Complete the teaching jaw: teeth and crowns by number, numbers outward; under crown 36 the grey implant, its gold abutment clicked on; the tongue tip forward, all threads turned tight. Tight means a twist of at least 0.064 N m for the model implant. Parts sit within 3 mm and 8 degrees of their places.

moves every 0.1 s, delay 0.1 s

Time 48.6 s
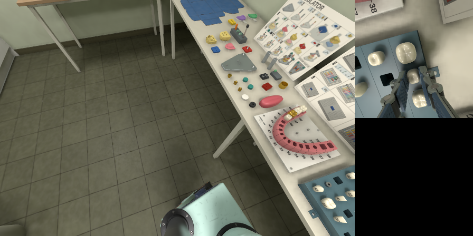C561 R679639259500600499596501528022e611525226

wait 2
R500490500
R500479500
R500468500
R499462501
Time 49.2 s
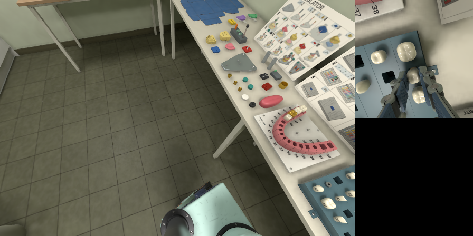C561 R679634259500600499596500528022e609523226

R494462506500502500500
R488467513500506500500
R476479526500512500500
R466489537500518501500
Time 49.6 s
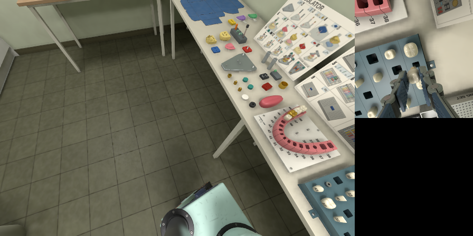C561 R677619262500600500597500524022e603517226

R460496544500521501500
R459499545500521500500
R458501545500521500500
R459500545500521501500
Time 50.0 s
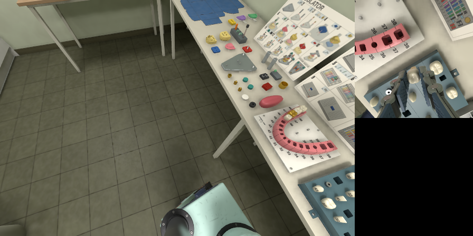C561 R661616279500600499600500496022e594512233

R459500545500522501500
R459500545500522500500
R458501545501522500500
R459503544501521500500
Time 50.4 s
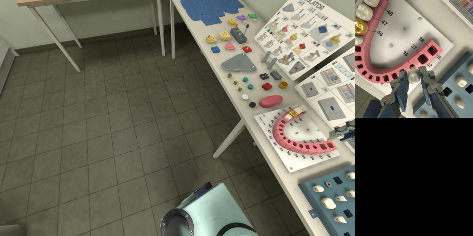C561 R643616299500600499593499464022e586510242

R460505544501521501500
R462507541500520501500
R472510531500515500500
R483510519501509500500
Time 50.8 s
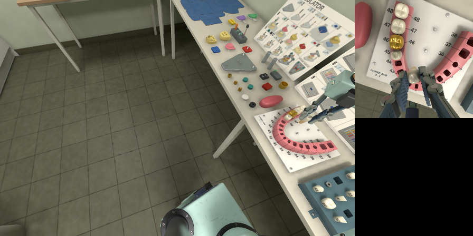C561 R625618317500600499578500437022e581511252

R493507508
hold
R500500500500500500500
hold
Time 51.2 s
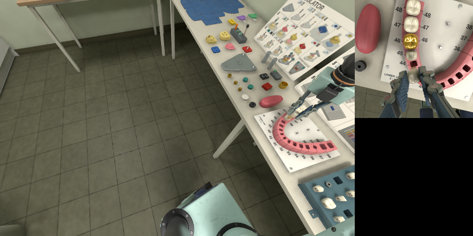C561 R621621322500600500573500431022e580512255

hold
R500511499
R500522499
R500527500
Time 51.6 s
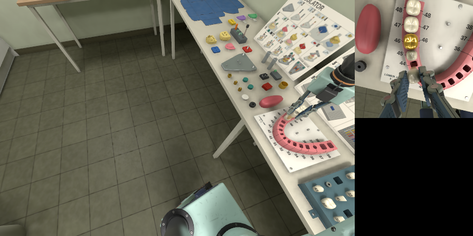C561 R621622322500600500573500431022e580513256

R500525500
R500520500501500499500
R500515500
R500509500
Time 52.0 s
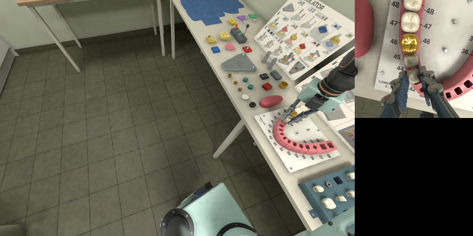C561 R621633322500600500573500431022e582516258

R500505500
R500503500
hold
hold
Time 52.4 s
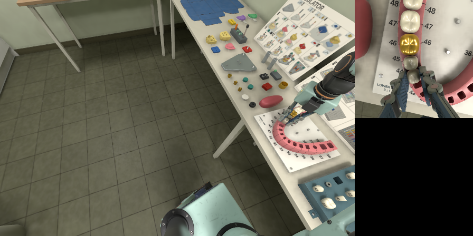C561 R621636322501600500573500431022e583516259

R500500500
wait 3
R500500500500500500510
hold
hold
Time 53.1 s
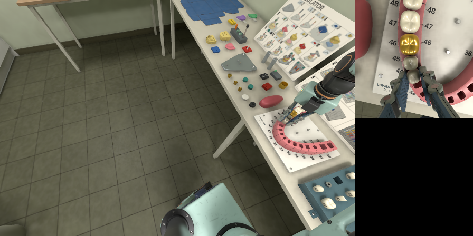C561 R621636322501600500573500431026e583516259

hold
R500498500
R500492500
R500484500
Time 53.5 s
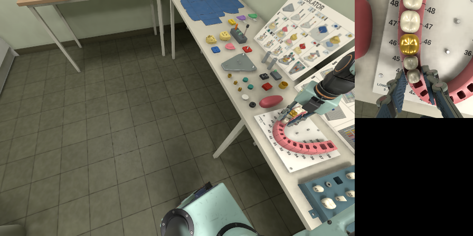C561 R621635322501600500573500431032e583516259

R500476500
R500474497500499500500
R501480488500495500500
R503487474500489501500
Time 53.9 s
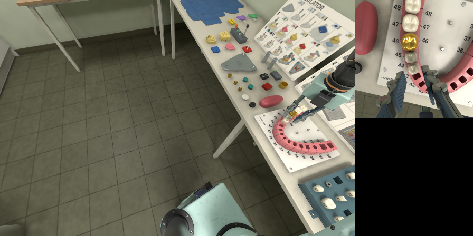C561 R621625321501600501574500432032e580513256

R506493455499480501500
R507497440499473500500
R507499433500470500500
R507500432500469500500
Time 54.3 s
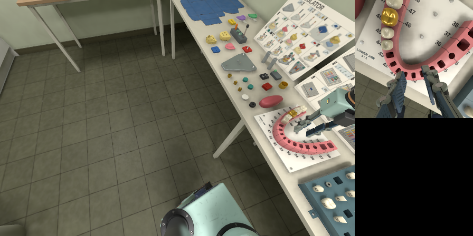C561 R623623300501600500591500459032e578506244

R508501432499468500500
R508504433498469501500
R507507434498470501500
R506511442499473500500
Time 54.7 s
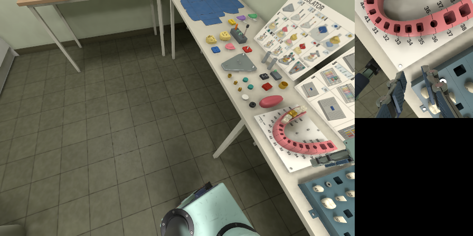C561 R627624271500600500600500504032e573500229

R504513459499481500500
R503513477499488500500
R502508491
hold
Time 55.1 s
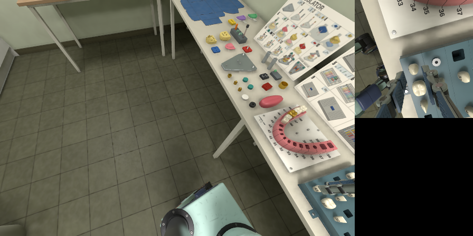C561 R628629255499600500596500529032e572500223

hold
hold
hold
R500510501
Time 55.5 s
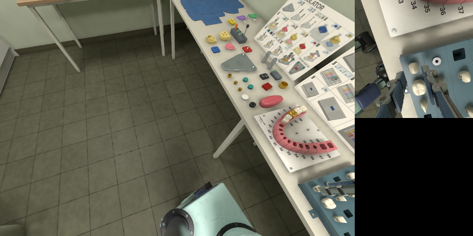C561 R628629255500600500596500529032e572500223

R500520501
R500521500
R500516500
R500510500
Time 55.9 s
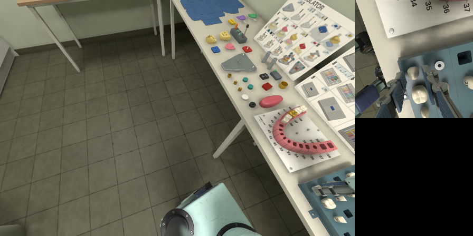C561 R628636255499600499596501529032e577501224

R500505500500500500485
R500502500
hold
hold
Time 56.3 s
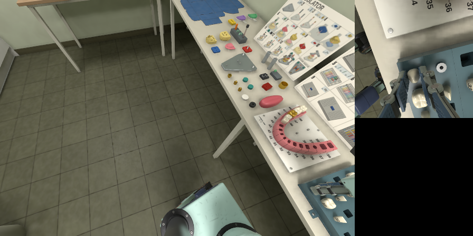C561 R628638256499600499596501529022e579502225

hold
R500500500500500499494
hold
hold
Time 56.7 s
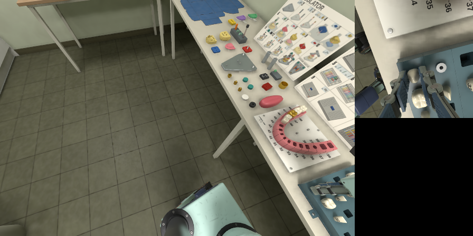C561 R628638256500600500596500529021e579502225

R500491500
R500480500
R500468500
R500462501500501501500
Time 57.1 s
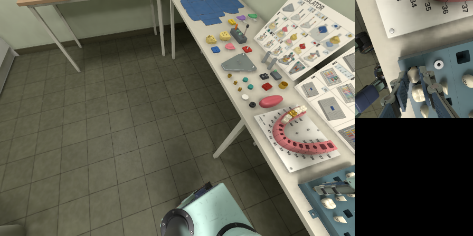C561 R628633256501600500596500529021e575501224

R498462508500503501500
R496469519500507500500
R494479537500514500500
R491489552500521501500
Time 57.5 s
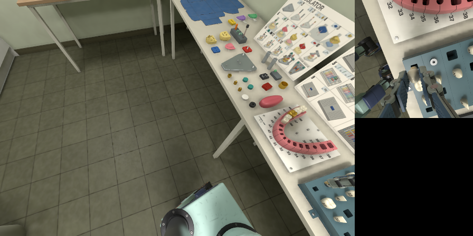C561 R627618261501600500598499521021e566498223

R490496561500524501500
R489499564500525500500
R488501564501526500500
R488503564501526500500
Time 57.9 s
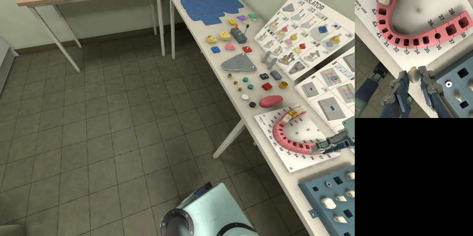C561 R623616287500600498599500485021e571500231

R489505562501526500500
R490507558501524500500
R493510542501517499500
R496511526501511499500
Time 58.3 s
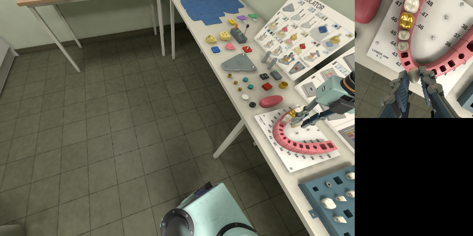C561 R618618313499600498588500452021e578507245

R498507512
hold
hold
hold
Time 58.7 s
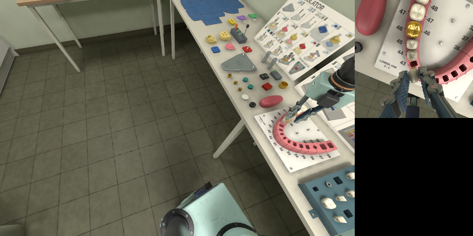C561 R617621318500600499584499446021e579510250

R500511500
R500522500
R500527500
R500524500
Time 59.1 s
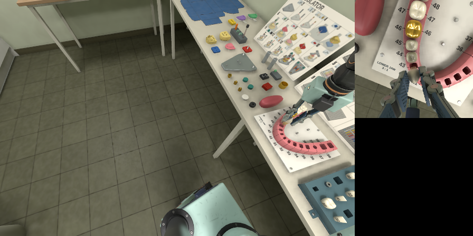C561 R617627317500600499584500446021e580511252

R500519500
R500514500
R500510500
R500506499
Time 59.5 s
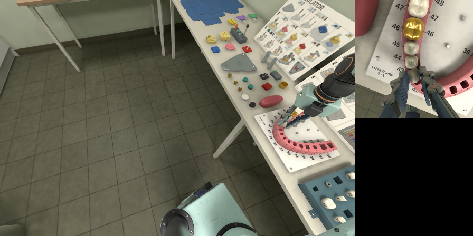C561 R617635317500600499584499446021e583514255

R500502500
R500501500
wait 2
R500501500500500501510
R500501500500500501508
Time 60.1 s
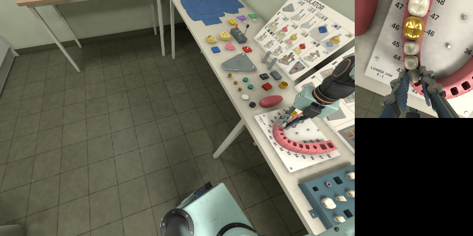C561 R617635317500600499584500446021e583514255

hold
hold
R500496500
R500490500
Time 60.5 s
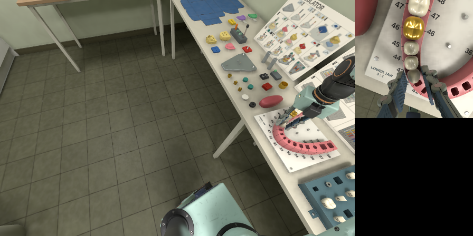C561 R617636317499600499584500446030e584514255

R500482500
R500474500
R503475495500499500500
R507482488500496500500
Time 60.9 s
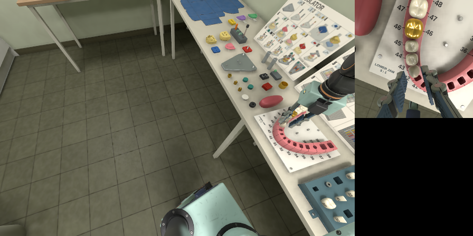C561 R617628317499600500584500446030e581512252

R514490473500490500500
R523494456500483500500
R528497443500478500500
R531499439500476500500
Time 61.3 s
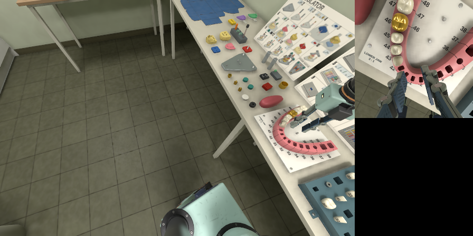C561 R623623306500600500591500459030e580508244

R532500437499475500500
R532500437499475500500
R532500437499475500500
R531500438500476500500
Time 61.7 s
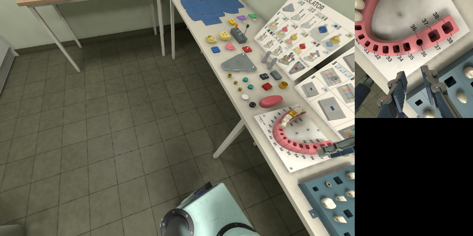C561 R637623279499600500600500494030e581504231

R532501437499478499500
R532502437499483499500
R532504439499490500500
R531507440
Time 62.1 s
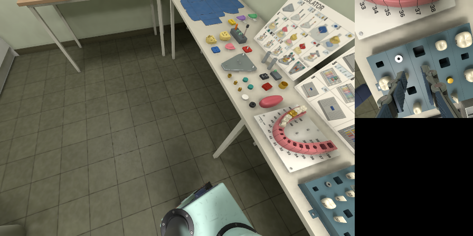C561 R650623252500600500597500525030e584504220

R525511450
R517515465
R509512482
R504506494
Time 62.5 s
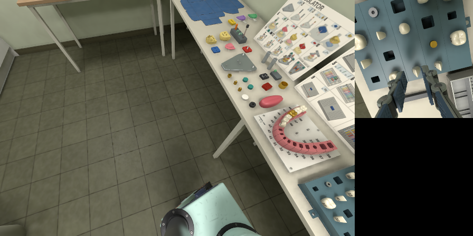C561 R661627231499600500596501528030e591508213

hold
hold
hold
hold
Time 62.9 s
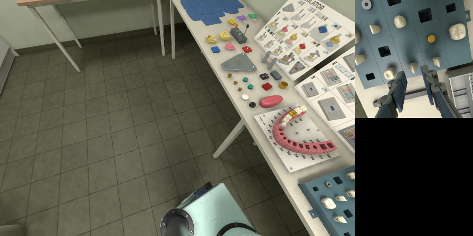C561 R662629229499600499596501528030e592509213

R499511501
R499521501
R500522500
R500517500
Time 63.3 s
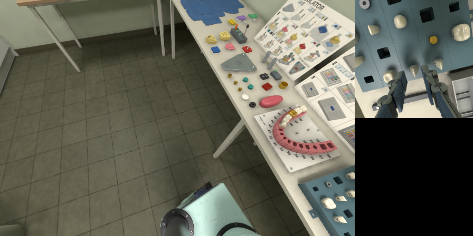C561 R662633229499600499596501528030e594510213

R500510500
R500505500500499500484
R500502500
hold
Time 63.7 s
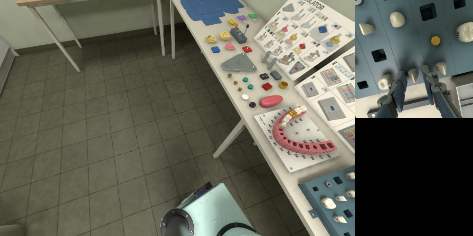C561 R662638229499600499596501529029e597512213

hold
hold
hold
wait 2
R500491500
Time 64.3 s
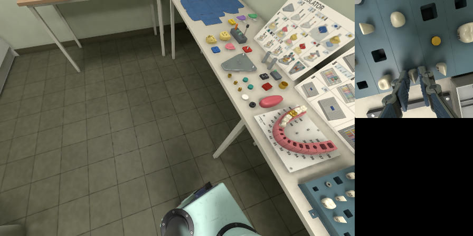C561 R662639229499600499596501529019e597512213

R500480500
R500468500
R499462501
R496462507
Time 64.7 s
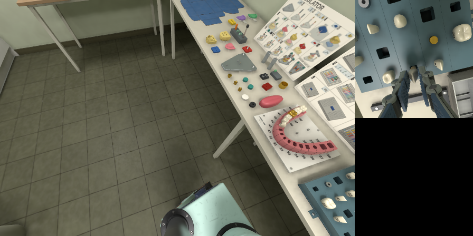C561 R662631229500600499596500529019e593509213

R490468517
R481478535500500500500
R473489549500501500500
R467496557500503500500
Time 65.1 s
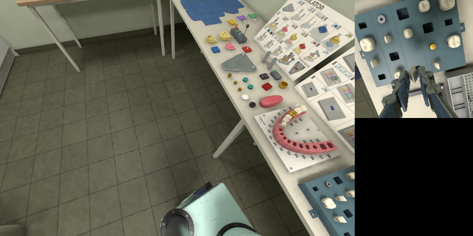C561 R658617237500600499596500529019e584504216

R467499558500506500500
R467500558501510501500
R467500559501514501500
R467501559501517500500
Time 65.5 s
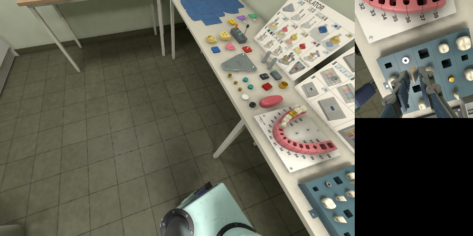C561 R643616262500600499598500520019e578502223

R466501559501518500500
R467501558501517500500
R468502558501517501500
R467505558501517501500
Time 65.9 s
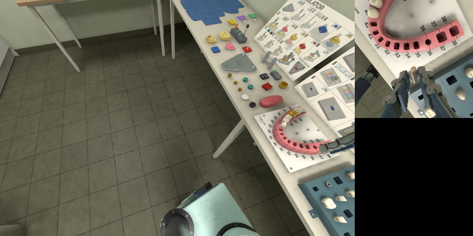C561 R629616287501600499600499495019e576502232

R469507553501516500500
R477509539501512500500
R487510524501507500500
R495507511
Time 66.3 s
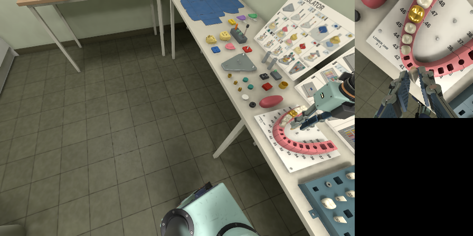C561 R616619309500600499596499473019e578506243

hold
hold
hold
R500511500e508504502
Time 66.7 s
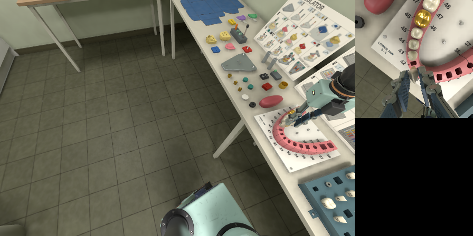C561 R615621312500600500596500470019e578507245

R500522500499500500500
R500527500
R499525500
R500520499
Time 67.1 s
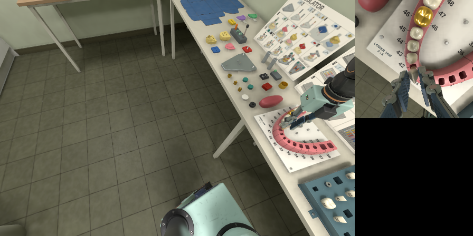C561 R615629312500600499596500470019e582510247

R501514500
R500509500
R500506500
R500503500
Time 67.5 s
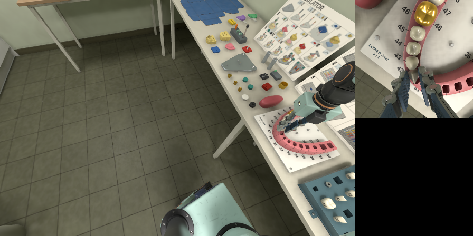C561 R615635312500600499596500471019e584512250

hold
hold
R500500500
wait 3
R500500500500500500510
R500500500500500500508
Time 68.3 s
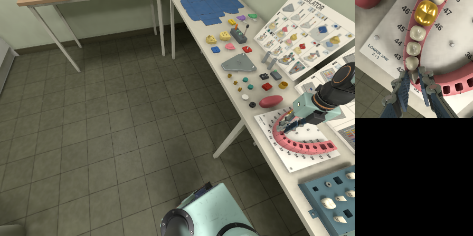C561 R615636312500600499596500471019e584512250

hold
hold
R500498500
R500492500
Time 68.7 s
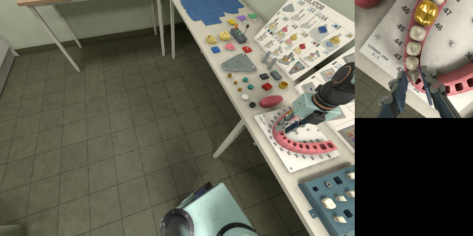C561 R615636312500600499596500471027e584512250

R500484500
R500475500
R501473497
R504479491500498500500
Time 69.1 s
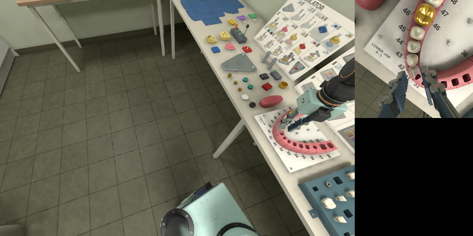C561 R615629312500600499596500471027e582510248

R509488480500495501500
R516494465500491501500
R522497452500487500500
R524499446500486500500
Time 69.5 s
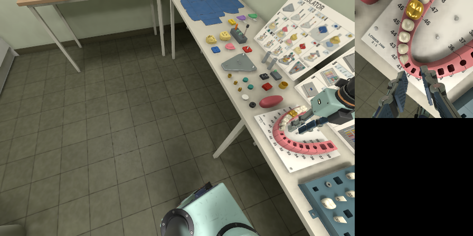C561 R618623303500600499597500478027e579506240

R523500447499486500500
R524500446499486500500
R524500446500485500500
R524502446500485500500
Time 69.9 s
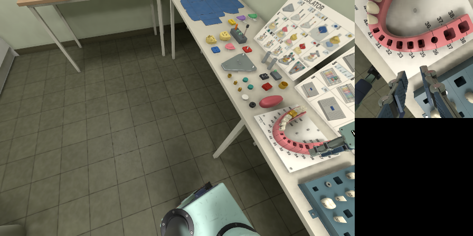C561 R629623280500600500600500499027e578502229

R524504447499486500500
R524507448499486500500
R521511453499488500500
R514514468500492499500
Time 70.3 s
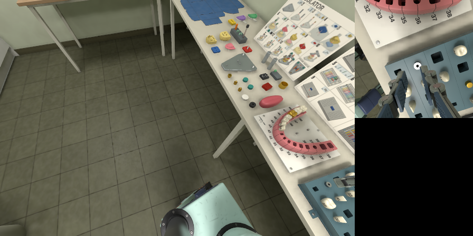C561 R639624257499600500598501520027e579502221

R508513482499495499500
R503507493
hold
R500500500500500500500
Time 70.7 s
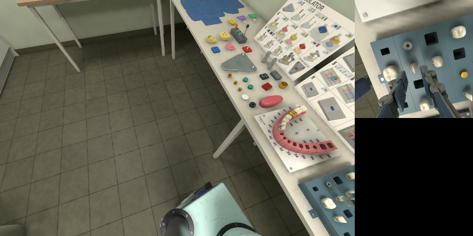C561 R643629248500600499596501528027e582503218

hold
hold
R500511501
R500521501
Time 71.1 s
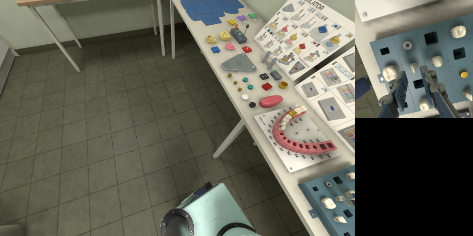C561 R643629248499600499596501528027e582503218

R500522500
R500516500
R499510500
R500506500500500499485
